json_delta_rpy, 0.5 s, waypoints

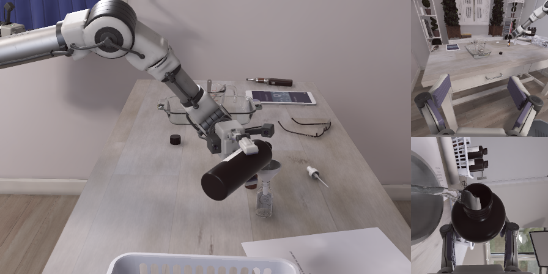R 478 -765 1035, -36 -93 -4, -7 -2 100, 56. L 507 359 1088, 48 -88 -7, -88 -48 -2, 96. Camera -125 -1372 1452, 58 71 -39, 78 -63 1

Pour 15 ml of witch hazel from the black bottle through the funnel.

{"right": {"position": {"x": -0.1, "y": 0.1, "z": 0.6}, "rotation": {"roll": 0.0, "pitch": 0.1, "yaw": 0.0}, "grip": 0.51}, "left": {"position": {"x": -0.2, "y": 0.1, "z": 0.1}, "rotation": {"roll": 0.0, "pitch": -0.1, "yaw": 0.0}}}
